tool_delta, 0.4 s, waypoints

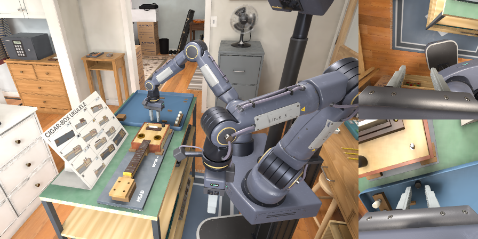R -154 700 1190, 0 100 0, -93 0 37, 31. L 79 490 422, -1 100 1, 16 -1 99, 58. Base. Camera 1606, -1 51 86, 100 2 0

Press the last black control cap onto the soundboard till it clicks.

R500500514500500500500 L500500500 B500500500
